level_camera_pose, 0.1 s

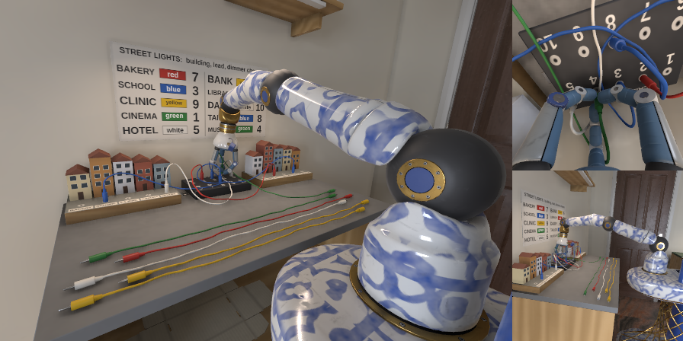R -117 225 854, -12 99 5, -98 -12 17, 7, tips 0 -10 143, 11 2 132, -13 3 132. Base. Camera 279, 1 25 97, 100 -4 0
R471556464488599505402488517007t500500500i500500500m500500500 B500500500

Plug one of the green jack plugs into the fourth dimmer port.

R471558464488599505402488517000t500505496i483495487m516495488
